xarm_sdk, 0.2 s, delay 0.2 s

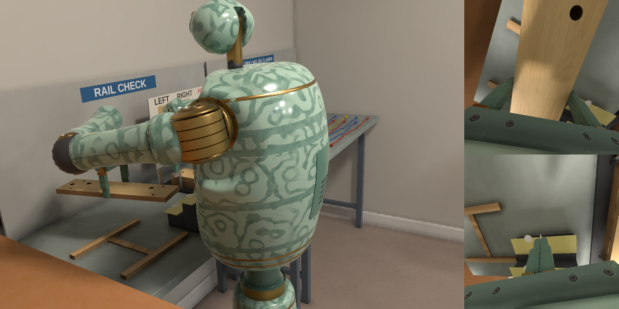R 394 -301 159, 3 17 -98, -17 -97 -17, 0. L 461 -32 188, 0 0 -100, 0 -100 0, 91. Base. Camera -266 947 623, 32 -90 -29, -95 -31 -6
right.set_servo_cartesian([393.8, -301.2, 159.5, -170.1, 0.0, -9.9])
right.set_gripper_position(0)
left.set_servo_cartesian([460.5, -31.6, 187.9, 179.8, -0.2, 0.0])
left.set_gripper_position(701)
base.move(0.0, 0.0, 0.0)

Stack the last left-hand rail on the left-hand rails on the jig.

right.set_servo_cartesian([393.3, -303.1, 159.6, -169.9, 0.0, -10.0])
left.set_servo_cartesian([459.7, -33.6, 189.2, 179.9, -0.3, -0.1])
left.set_gripper_position(621)
base.move(-11.1, -36.5, -1.6)
